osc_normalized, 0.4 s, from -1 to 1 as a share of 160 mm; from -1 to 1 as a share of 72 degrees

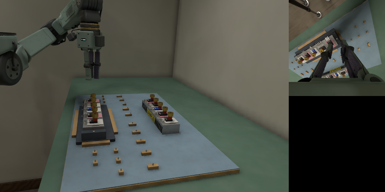R 497 -98 143, 0 0 -100, 79 62 0, 24. Base. Camera 214 -783 292, 58 76 -29, 80 -60 5

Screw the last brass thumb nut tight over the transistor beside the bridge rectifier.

[0.097, 0.402, 0.202, 0.000, 0.000, 0.000, 0.01, 0.000, 0.000, 0.000]
